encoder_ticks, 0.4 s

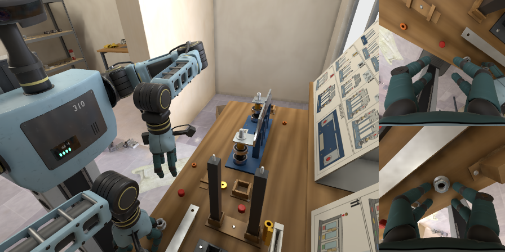R joints 90 39 -103 124 -98 79 29, 351 -93 17, 0 0 -100, -55 -83 0, 38, tips 19 -27 131, 19 27 131, -19 27 131, -19 -27 131. L joints 104 40 -94 127 -78 88 28, 339 88 133, 0 0 -100, 51 -86 0, 40, tips 18 28 131, 19 -28 132, -19 -28 131, -19 28 131. Torso joints 619. Base. Camera 621 -241 543, -42 72 -55, 89 45 -10
3069,2496,874,3464,935,2947,2381,38,19,-27,131,19,27,131,-19,27,131,-19,-27,131,3233,2500,979,3498,1155,3046,2363,40,18,28,131,19,-28,132,-19,-28,131,-19,28,131,619,0,0,2048

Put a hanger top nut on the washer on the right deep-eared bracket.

3068,2494,873,3460,934,2946,2379,19,19,-18,130,19,17,130,-19,16,130,-19,-16,130,3233,2500,979,3498,1155,3046,2363,38,18,28,131,19,-28,131,-19,-27,131,-19,27,131,619,0,0,2048
